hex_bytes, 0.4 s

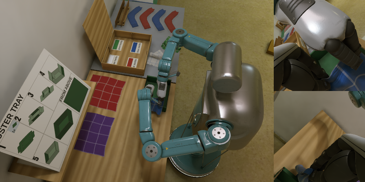R 146 1102 611, -1 100 0, -22 -1 -98, 0, tips 15 35 125, 22 49 125, 8 50 126. L 76 1102 630, 0 100 2, -22 2 -97, 0, tips 15 -34 125, 22 -48 125, 6 -47 125. Base. Camera 1256, 0 85 52, 100 0 0

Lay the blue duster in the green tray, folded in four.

807647893800800800FEE8008008008008008008008008008026538A6800800800FFF800800800800800800800800800800800800
